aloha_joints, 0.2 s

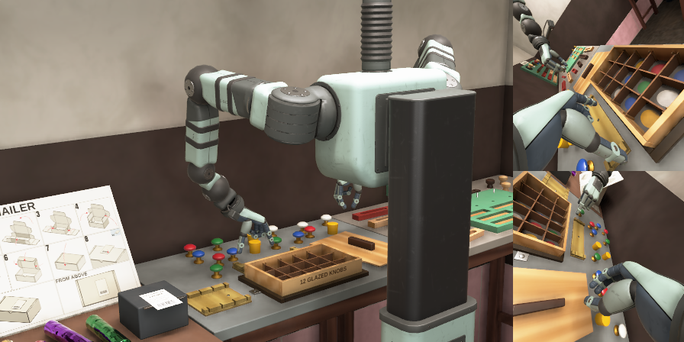R joints 124 46 1 114 -12 -2 -91, 420 -259 909, -2 0 -100, 62 78 -1, 13, tips 13 26 104, 20 52 105, 5 52 105, -8 34 55. L joints 104 6 4 97 -35 -12 -92, 414 76 859, -2 -4 -100, 7 100 -5, 60, tips 12 10 103, 13 -89 104, 5 -37 63, -8 -34 55. Torso joints 824. Base. Camera -992 1035 1451, 80 -55 -22, -57 -82 -3
[1.822, 0.102, 0.071, 1.688, -0.603, -0.215, -1.607, 0.75, 0.012, 0.010, 0.103, 0.013, -0.089, 0.104, 0.005, -0.037, 0.063, -0.008, -0.034, 0.055, 2.161, 0.807, 0.024, 1.997, -0.202, -0.040, -1.584, 0.16, 0.013, 0.026, 0.104, 0.020, 0.052, 0.105, 0.005, 0.052, 0.105, -0.008, 0.034, 0.055, 0.824, 0.000, 0.000, 0.000]

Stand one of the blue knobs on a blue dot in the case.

[1.811, 0.111, 0.097, 1.632, -0.572, -0.196, -1.516, 0.62, 0.012, 0.001, 0.104, 0.012, -0.082, 0.105, 0.006, -0.036, 0.063, -0.008, -0.034, 0.055, 2.161, 0.807, 0.025, 1.996, -0.202, -0.040, -1.584, 0.16, 0.013, 0.027, 0.104, 0.020, 0.052, 0.105, 0.005, 0.053, 0.105, -0.008, 0.034, 0.055, 0.824, 0.000, 0.000, 0.000]
